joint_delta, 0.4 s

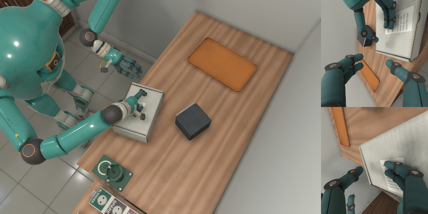R joints 98 52 -56 86 -76 60 -30, 601 5 912, 10 69 -71, -15 -70 -70, 47, tips 0 -34 146, 12 30 146, -12 31 146. L joints 136 60 -92 130 -125 83 -76, 540 75 990, 78 -1 -62, -62 1 -78, 50, tips 0 34 145, 12 -33 147, -12 -33 147. Torso joints 375. Base. Camera 889 -422 1904, -18 39 -90, 92 40 -1

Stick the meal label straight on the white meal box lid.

R504492495480491493506505t500500500i500507502m500504501 L501500501499501500498501t500500500i500500500m500500500 T499 B500500500
